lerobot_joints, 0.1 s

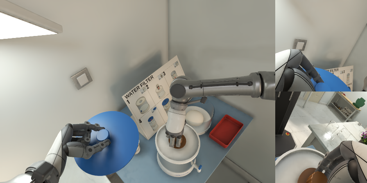R joints 58 44 -66 78 111 -75 -91, 615 -191 208, 1 1 -100, -57 82 0, 30, tips 15 27 134, 26 74 135, 6 72 135, -11 47 60. L joints 53 58 -48 101 -97 35 -120, 639 60 491, -7 -81 -59, -100 8 0, 14, tips 15 -29 133, 16 -72 135, 7 -49 68, -11 -46 60. Torso joints 873. Base. Camera 379 54 889, 61 -28 -74, -55 -83 -14
{"right_j1.pos": 58.2, "right_j2.pos": 44.2, "right_j3.pos": -66.5, "right_j4.pos": 77.6, "right_j5.pos": 111.2, "right_j6.pos": -75.1, "right_j7.pos": -90.7, "right_grip.pos": 29, "right_thumb_x.pos": 14.7, "right_thumb_y.pos": 26.9, "right_thumb_z.pos": 133.7, "right_index_x.pos": 25.6, "right_index_y.pos": 74.0, "right_index_z.pos": 135.5, "right_middle_x.pos": 5.5, "right_middle_y.pos": 72.1, "right_middle_z.pos": 134.7, "right_ring_x.pos": -10.8, "right_ring_y.pos": 46.9, "right_ring_z.pos": 60.4, "left_j1.pos": 53.4, "left_j2.pos": 58.1, "left_j3.pos": -47.6, "left_j4.pos": 100.6, "left_j5.pos": -96.9, "left_j6.pos": 34.8, "left_j7.pos": -120.4, "left_grip.pos": 14, "left_thumb_x.pos": 15.2, "left_thumb_y.pos": -29.4, "left_thumb_z.pos": 133.2, "left_index_x.pos": 16.4, "left_index_y.pos": -71.6, "left_index_z.pos": 134.7, "left_middle_x.pos": 6.8, "left_middle_y.pos": -48.5, "left_middle_z.pos": 67.5, "left_ring_x.pos": -10.8, "left_ring_y.pos": -46.3, "left_ring_z.pos": 59.7, "t1.pos": 873.0, "forward.pos": 0.0, "left.pos": 0.0, "turn_left.pos": 0.0}

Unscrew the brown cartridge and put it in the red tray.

{"right_j1.pos": 61.5, "right_j2.pos": 38.0, "right_j3.pos": -68.2, "right_j4.pos": 69.6, "right_j5.pos": 109.6, "right_j6.pos": -88.9, "right_j7.pos": -108.2, "right_grip.pos": 15, "right_thumb_x.pos": 15.7, "right_thumb_y.pos": 62.0, "right_thumb_z.pos": 119.7, "right_index_x.pos": 22.9, "right_index_y.pos": 51.0, "right_index_z.pos": 127.6, "right_middle_x.pos": 6.5, "right_middle_y.pos": 55.1, "right_middle_z.pos": 127.7, "right_ring_x.pos": -10.8, "right_ring_y.pos": 47.0, "right_ring_z.pos": 60.4, "left_j1.pos": 53.5, "left_j2.pos": 58.1, "left_j3.pos": -47.6, "left_j4.pos": 100.7, "left_j5.pos": -97.0, "left_j6.pos": 34.8, "left_j7.pos": -120.2, "left_grip.pos": 1, "left_thumb_x.pos": 18.2, "left_thumb_y.pos": -65.4, "left_thumb_z.pos": 118.2, "left_index_x.pos": 21.9, "left_index_y.pos": -37.6, "left_index_z.pos": 119.7, "left_middle_x.pos": 6.7, "left_middle_y.pos": -48.1, "left_middle_z.pos": 68.0, "left_ring_x.pos": -10.8, "left_ring_y.pos": -46.1, "left_ring_z.pos": 60.2, "t1.pos": 872.9, "forward.pos": 0.1, "left.pos": 0.0, "turn_left.pos": 0.0}
